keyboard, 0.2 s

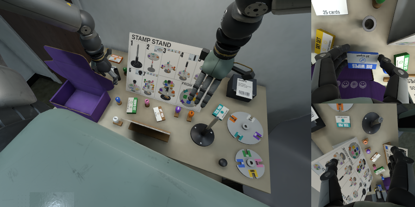R 182 405 306, 1 100 0, -58 0 -82, 126, tips 0 -75 145, 23 74 147, 0 74 147, -23 74 147. L -252 587 485, -1 100 0, 92 1 -38, 75, tips 0 46 145, 23 -40 146, 0 -47 147, -23 -46 147. Base. Head 25 60. Camera 665, 0 87 50, 100 0 0

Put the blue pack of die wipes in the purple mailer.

R> s1 L> d2 r50 w5 q2 x14
